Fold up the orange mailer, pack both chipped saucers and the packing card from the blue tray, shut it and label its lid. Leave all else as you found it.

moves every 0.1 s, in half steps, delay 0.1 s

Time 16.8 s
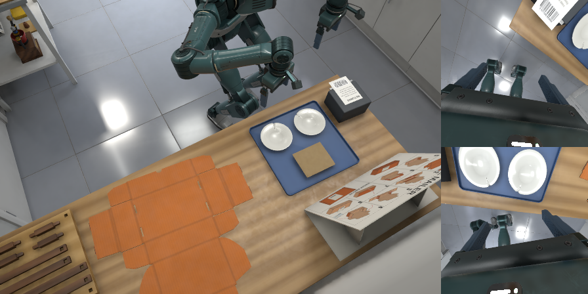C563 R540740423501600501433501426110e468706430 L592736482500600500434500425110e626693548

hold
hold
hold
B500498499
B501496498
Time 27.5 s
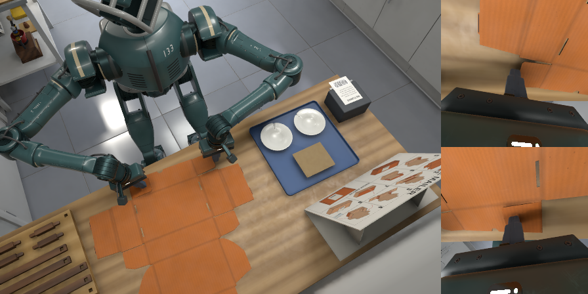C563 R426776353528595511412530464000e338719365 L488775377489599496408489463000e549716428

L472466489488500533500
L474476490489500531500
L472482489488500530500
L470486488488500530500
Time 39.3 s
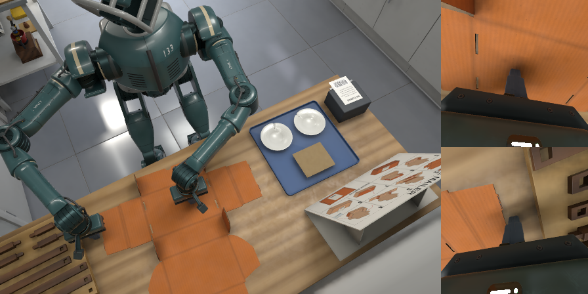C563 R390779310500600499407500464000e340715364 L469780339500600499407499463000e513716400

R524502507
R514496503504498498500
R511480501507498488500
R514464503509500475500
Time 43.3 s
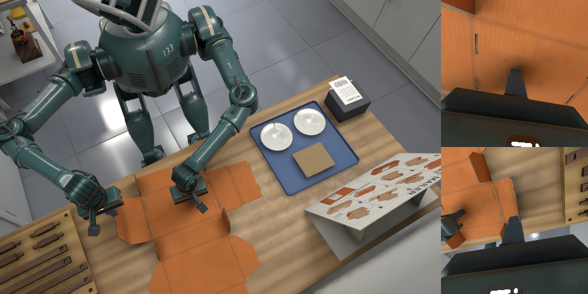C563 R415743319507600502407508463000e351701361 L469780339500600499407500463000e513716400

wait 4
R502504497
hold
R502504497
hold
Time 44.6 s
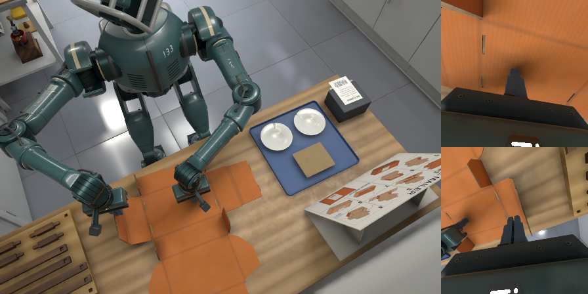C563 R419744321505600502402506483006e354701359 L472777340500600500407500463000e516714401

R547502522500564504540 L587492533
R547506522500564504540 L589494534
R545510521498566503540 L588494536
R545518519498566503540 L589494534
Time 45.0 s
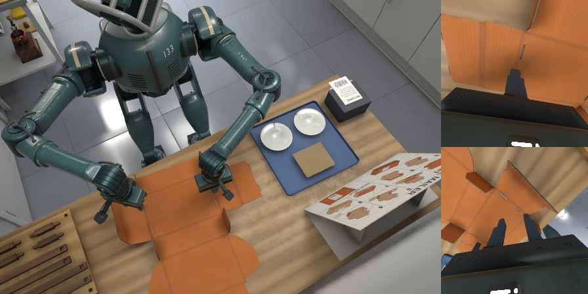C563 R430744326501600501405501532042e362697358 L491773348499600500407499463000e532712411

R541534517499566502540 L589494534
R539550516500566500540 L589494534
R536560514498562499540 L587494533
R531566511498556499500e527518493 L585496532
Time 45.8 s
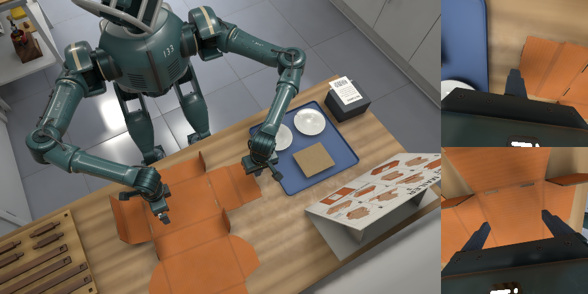C563 R445768332500600500462500592109e375703355 L527774362499600500407499464000e552712433

R497552501 L502530501
R500534500 L500524500
R500522500 L500514500
R499524502 L499508497500498500500
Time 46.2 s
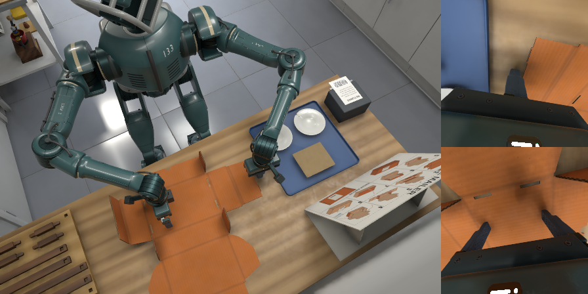C563 R445778331500600499464501593109e376708354 L528780363500600500407500464000e552715433

hold
L499506497500500500500
hold
hold
L488506493
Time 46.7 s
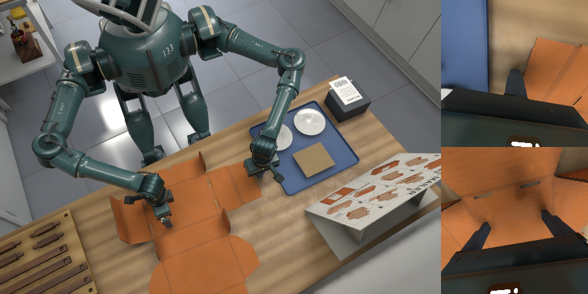C563 R445778331500600500464501593109e376708354 L528781363500600500407500463000e552715433

L478504490
L478500490
L490494494501500503500
L492478493495500513500
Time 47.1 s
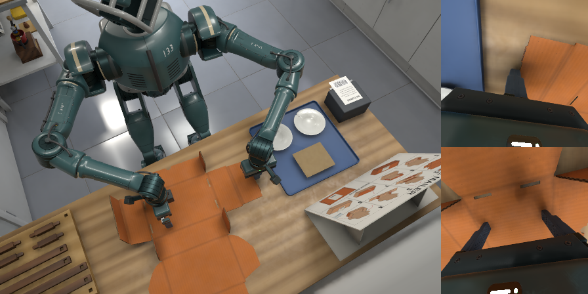C563 R445778331500600500464501593109e376708354 L525781362501600500407501463000e551715431

L488464493490500526500
L481458489487500532500
L475460488487502532500
L471466486487502532500
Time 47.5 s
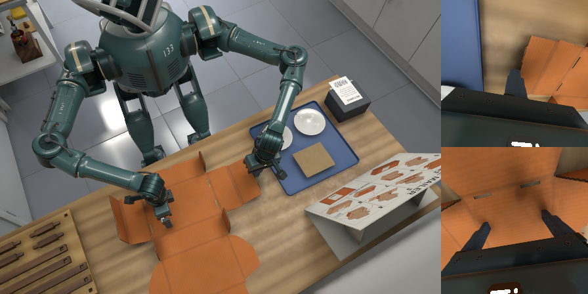C563 R445778331500600499464501593109e376708354 L524773361483598493409482463000e554715436

L473476487489500531500
L473482487489500531500
L469486485489500528500
L465490485492500523500
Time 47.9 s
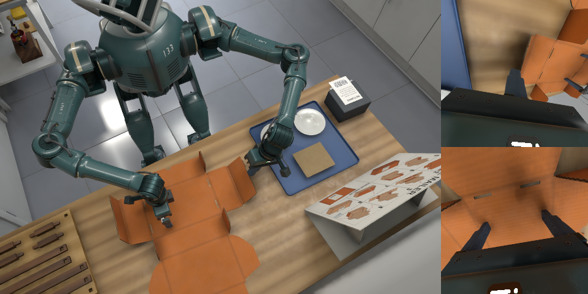C563 R445778331500600500464501593109e376708354 L519767359462591485415460466000e556717440

L460494482493500517500
L455504479
L452512480503500499500e487496474
L455514481506500490500e481486464
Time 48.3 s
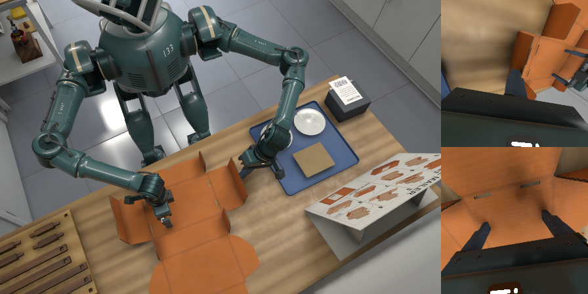C563 R445778331500600500464501593109e376709354 L509766355455587482419451468000e555718437

L467522486507500483500
L496530495505500487500
L524536507
L529544510503500495500
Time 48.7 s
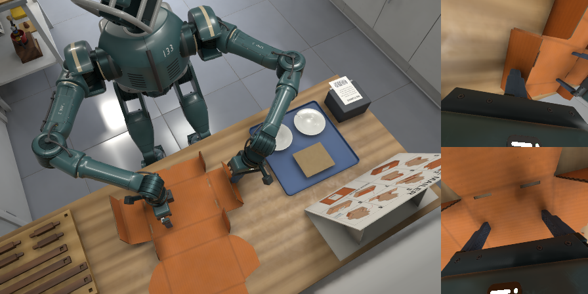C563 R445778331500600500464501593109e376709354 L506770354463591485415460466000e552717432

L520540505503500490500
L502506497504500489500
L484470491505500487500
L473452487506500485500
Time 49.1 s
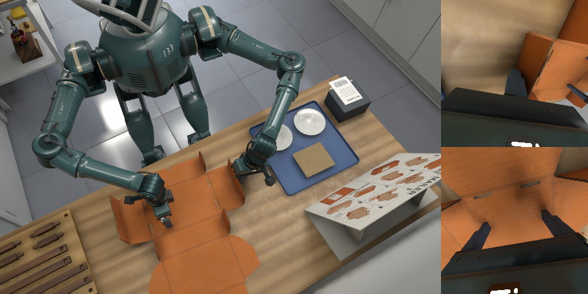C563 R445778331500600500464501593109e376709354 L509774355469594487412467465000e552718433

L468452487506500485500
L463456484506500485500
L455462481506500485500
L452472480506500485500
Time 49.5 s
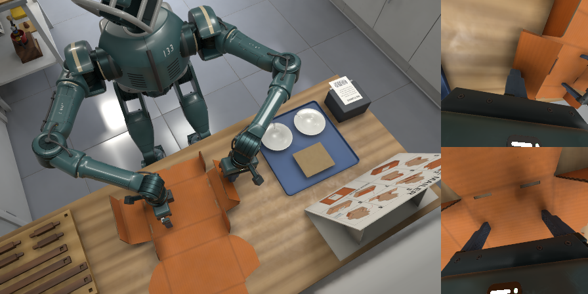C563 R445778331500600500464501593109e376709354 L500763352482598492409481463000e545710423

L450480479507500483500
L447488477506500485500
L455494479504500489500
L494488494e486480492
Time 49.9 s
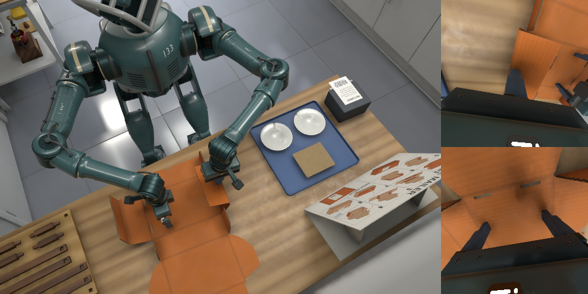C563 R445778331500600500464501593109e376709354 L491760348492600497408491463000e536706415

L535478511
L552468518
L548460516
L539454513
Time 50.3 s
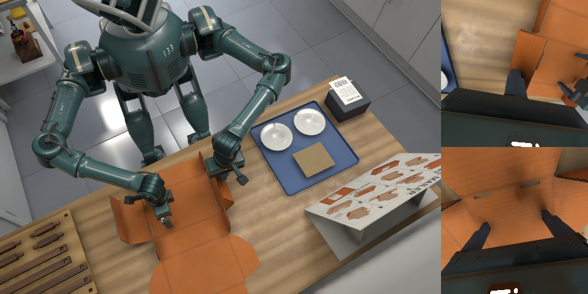C563 R445778331500600500464501593109e376709354 L497754351493600497407493463000e538702417

L532452509
L520470505
L509488500
hold
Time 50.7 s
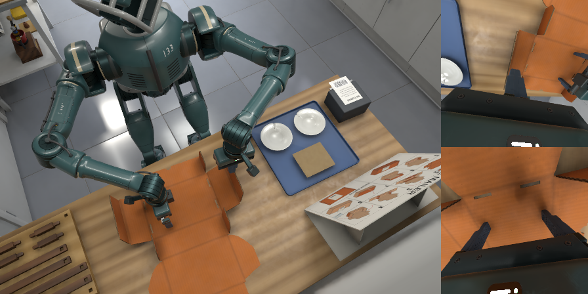C563 R445778331500600500464501593109e376709354 L503745353493600497407493463000e541699421

hold
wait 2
L502504497
L503506495
hold
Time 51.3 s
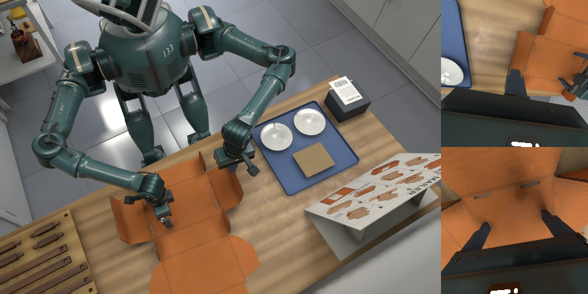C563 R445778331500600500464501593109e376708354 L503745353493600497407493463000e541699421

hold
hold
L480506514504472498540
L462510531506444497540
L455510539506436497540
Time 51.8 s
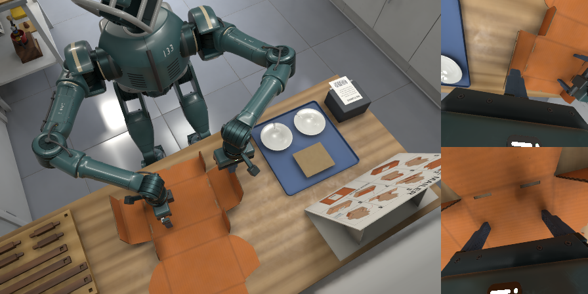C563 R445778331500600500464501593109e376708354 L502746354494600497411494455002e541698421

L459510539505434496540
L461510540505434496540
L464512539504434498540e499482506
L467516534504432498540e496484502
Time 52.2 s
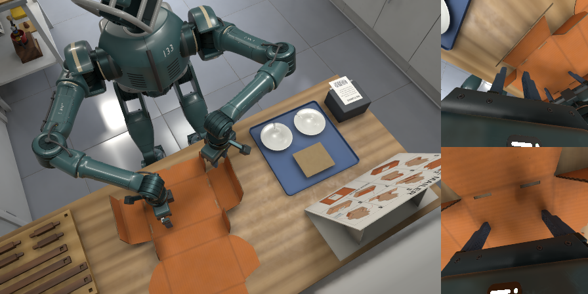C563 R445778331500600500464501593109e376709354 L492748363498600499443498418038e541696422

L470518529503434499540e494488499
L470524520503434499534
L472528516501434498500
L473532515500438500500
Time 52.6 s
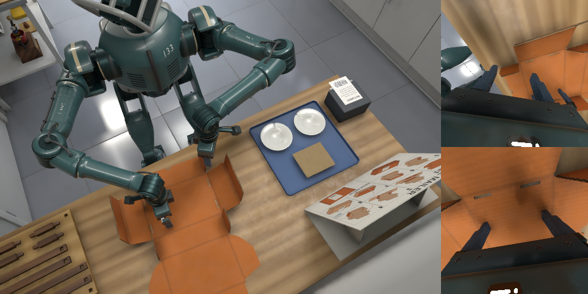C563 R445778331500600500464501593109e376709354 L485751370500600500491500400074e539693421

L476540514499442502500
R499528502 L483560509502456501500
R499532502 L489576503502474501500
R499536502 L497572498500488500500
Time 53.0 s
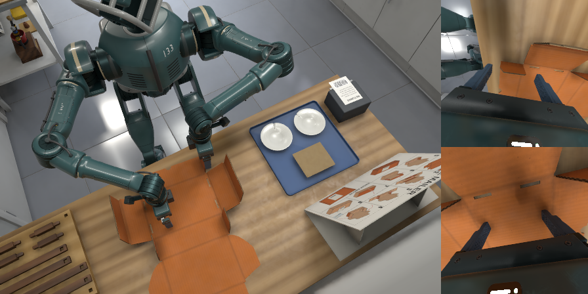C563 R445778331500600500464501593109e376709354 L479761373500600500532500405090e538695419

R499538502 L501556494
L501534494e497512494
R499540502 L501516494e500498500
hold
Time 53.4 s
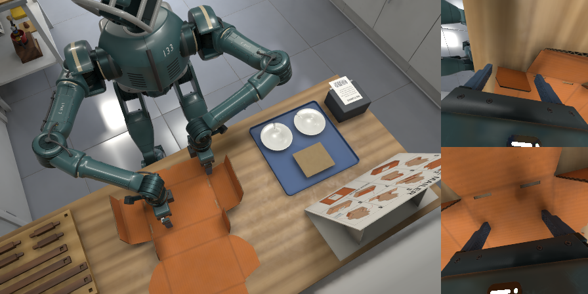C563 R445778331500600500464501593109e376709354 L479773373500600500537500407090e537700417

L502502497
hold
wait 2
L504496489
L508488482
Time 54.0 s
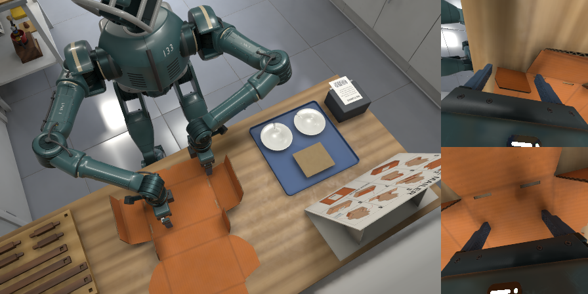C563 R445778331500600500464501593109e376709354 L479773373500600499537499407090e537700417

L507482479
L507478479
L508476477
L511476472
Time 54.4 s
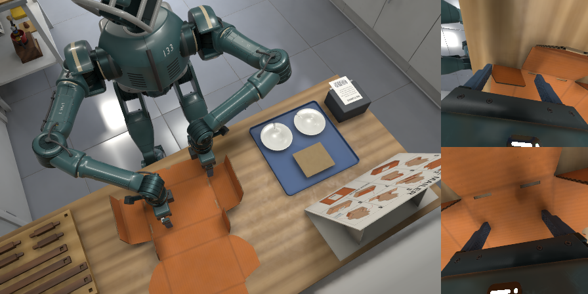C563 R445778331500600500464501593109e376709354 L480769370500600500537500407091e537699417

L515476462
L518476453
L520482445
L521492443498500499500
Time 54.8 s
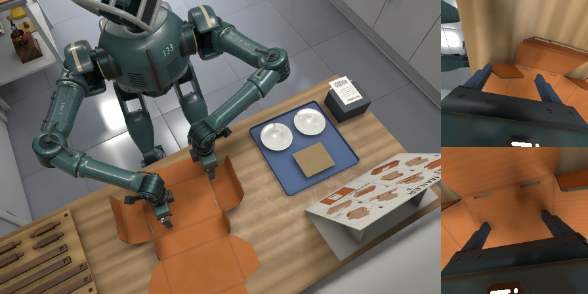C563 R446778331500600500464501593109e376709354 L482763364500600501537501407092e535697416

L521502443
L521508443
L521518443
L519526446
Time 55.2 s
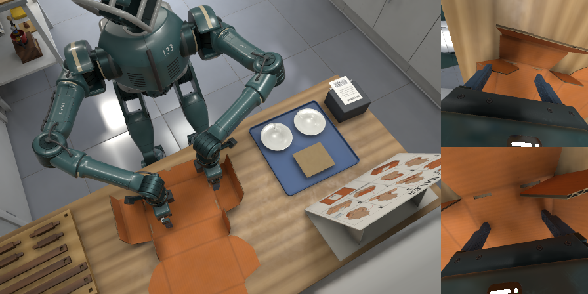C563 R446778331500600500464501593109e376709354 L486760353500600501537501407091e531698412

L517532454
L514534464
L508528477498500499500
hold
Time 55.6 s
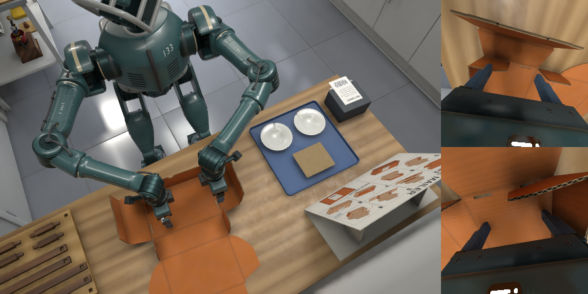C563 R446778331500600500464501593109e376709354 L490763344500600501537501407090e527702408

hold
R483508497502498501461
R468478491
R451454486
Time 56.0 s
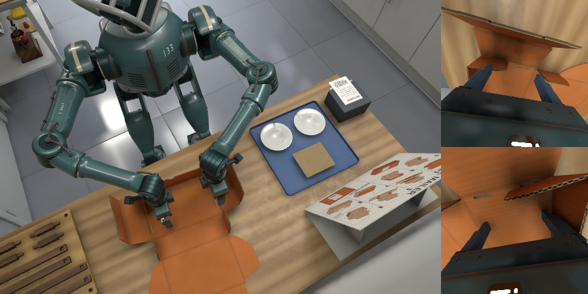C563 R445778331500600500463500593110e375709354 L490764344499600501537502407091e527702408

R453436489
R469424498
R489416512
R502436540503500502500
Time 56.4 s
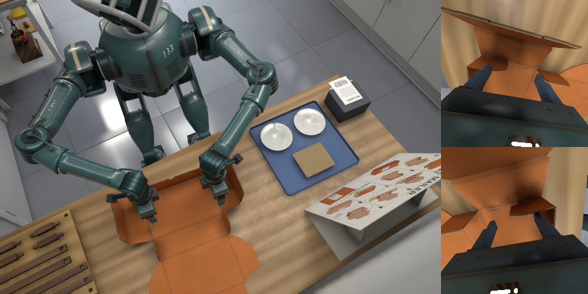C563 R435765330500600500463500593074e366703356 L490764344499600502537502407091e526702408

R511474561505500503500
R518518557505500503500e510498499
R525556542505500503500e522510494
R527578522
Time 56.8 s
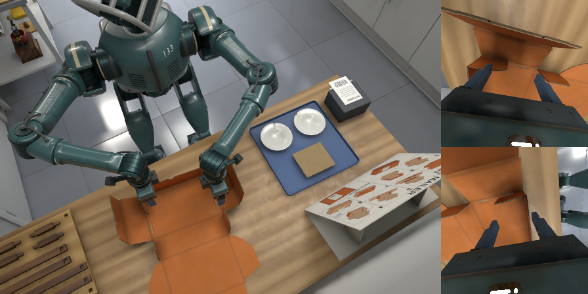C563 R437758341499600502463498593070e365699357 L490764344499600502537502407090e526702408

R524582507
R515572497
R508556491
R504544493
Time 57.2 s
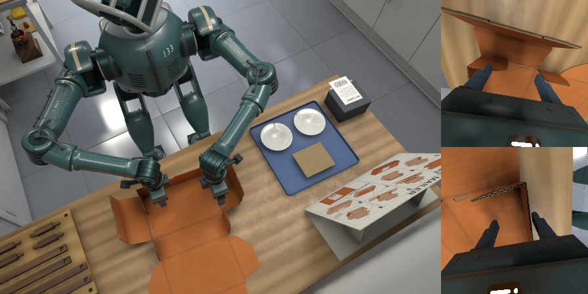C563 R442774343498600504463496593070e371705355 L490764344499600502537502407091e526702408

R501540498 L502510497
R500536500 L504480489
L509450475497500498500
L520458440494500499500
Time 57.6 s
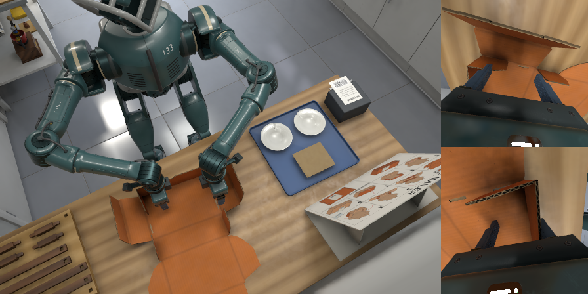C563 R443778342499600501464499593068e371707355 L490762343500600501537501407090e526701408

L531490414494500499500
L529508417497500498500
L524512433497500498500
L523512439497500498500
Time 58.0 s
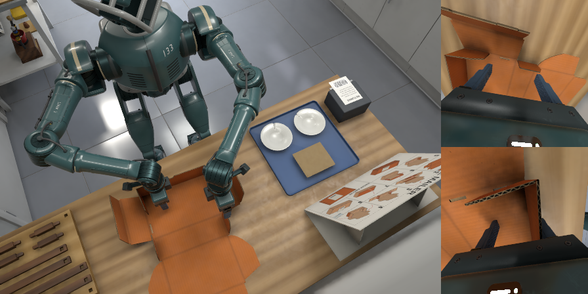C563 R443778342500600500464500593068e371707355 L495756329501600497537497407090e515702402

L518532453497500498500
L508568474
L504584489
L501572498
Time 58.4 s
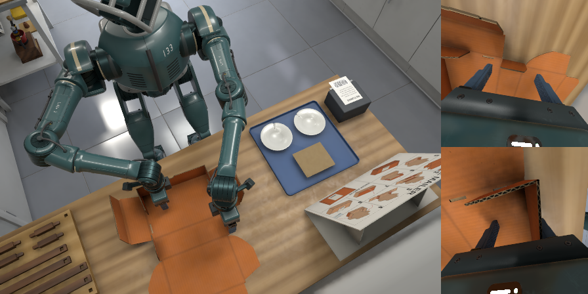C563 R443778342500600500464500593068e371707355 L499763320502600495537495407090e503709397

L500546500
L501524498
L502510497
hold
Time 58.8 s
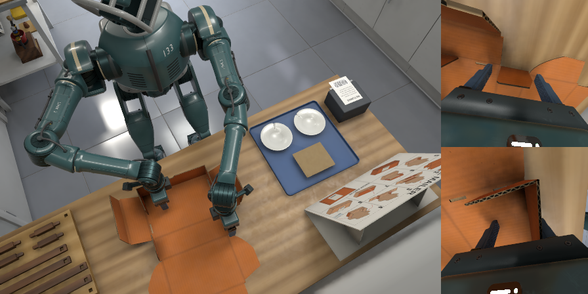C563 R443778342500600500464500593068e371707355 L499773321502600495537494407090e505714397

hold
hold
hold
L502506497
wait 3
L500494504502500501500
L498484512
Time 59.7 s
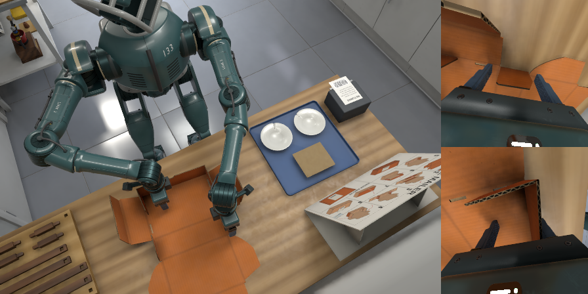C563 R443778342500600500464500593068e371707355 L499774321502600495537494407090e506714397

L497478514503500502500
L494478515
L490474522505500503500
L488470530508500502500
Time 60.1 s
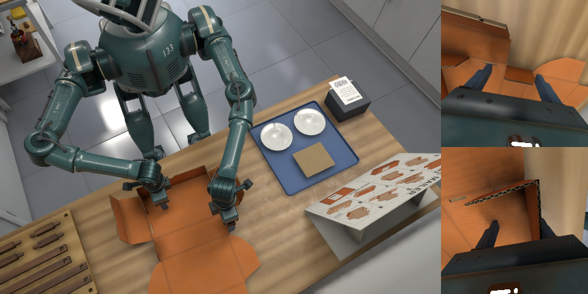C563 R443778342500600500464500593068e371707355 L498769324502600496537496407090e511710399

L485474538e533466519
L480478546505502503500
L480486551510502503500
L478496552511500504500
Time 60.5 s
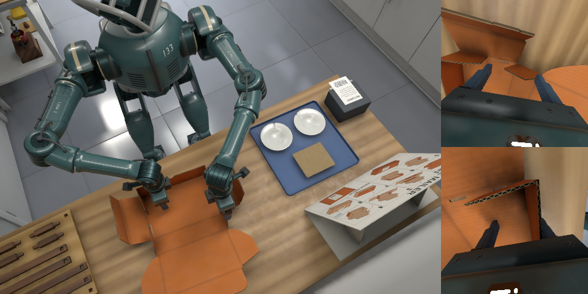C563 R443778342500600500464500593068e371707355 L494762332500600499537499407091e519703404

L475506552513500505500
L478516552513500505500
L481526545513500505500
L484532537
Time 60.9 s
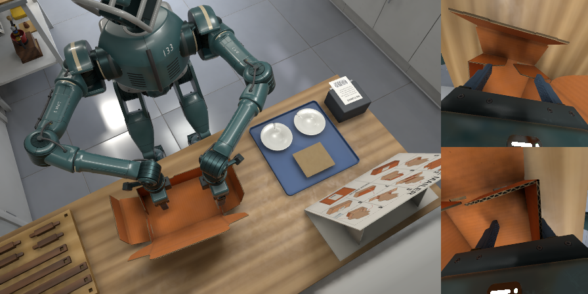C563 R443778342500600500464500593068e371707355 L489760344498600504537505407090e525701407

L491534520498500499500
L499530506488500493500
L503524499491500495500
hold
